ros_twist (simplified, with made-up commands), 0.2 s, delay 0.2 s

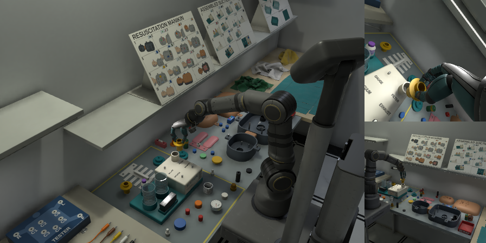R 495 -5 196, 1 0 -100, 100 9 1, 19, tips 13 22 104, 21 54 105, 6 54 105. Base. Camera -160 892 1018, 48 -68 -55, -82 -58 0

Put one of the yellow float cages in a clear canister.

twist: {linear: {x: -0.034, y: 0.235, z: -0.001}, angular: {x: 0.01, y: 0.00, z: 0.38}}
gripper: {position: 0.005}
thumb: {thumb_x: 0.000, thumb_y: 0.000, thumb_z: 0.000}
index: {index_x: 0.000, index_y: 0.000, index_z: 0.000}
middle: {middle_x: 0.000, middle_y: 0.000, middle_z: 0.000}
cmd_vel: {linear: {x: 0.000, y: 0.000}, angular: {z: 0.00}}
